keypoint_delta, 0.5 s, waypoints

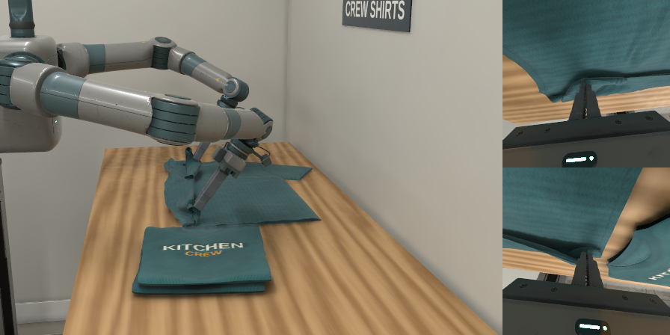R -136 512 1559, -58 81 -10, 18 0 -98, 3. L -180 498 2037, -50 86 -9, 17 0 -98, 3. Base. Camera 564, 0 26 97, 100 0 0

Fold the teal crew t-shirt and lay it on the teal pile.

R530521505476478492474478500 L566525512477485500478485491 B500500500
